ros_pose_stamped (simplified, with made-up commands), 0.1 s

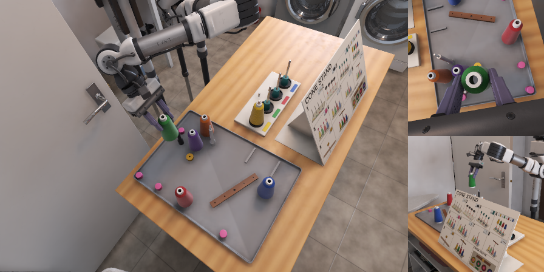R 592 -302 234, 48 15 -87, 30 -95 0, 40. Base. Camera 1020 -397 820, -45 23 -86, 60 79 -11
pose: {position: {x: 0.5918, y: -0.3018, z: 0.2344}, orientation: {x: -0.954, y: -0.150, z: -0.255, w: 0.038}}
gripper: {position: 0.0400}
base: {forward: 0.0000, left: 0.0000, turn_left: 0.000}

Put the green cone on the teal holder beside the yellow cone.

pose: {position: {x: 0.6013, y: -0.2504, z: 0.2584}, orientation: {x: -0.954, y: -0.151, z: -0.255, w: 0.041}}
gripper: {position: 0.0008}
base: {forward: -0.0001, left: 0.0000, turn_left: 0.000}
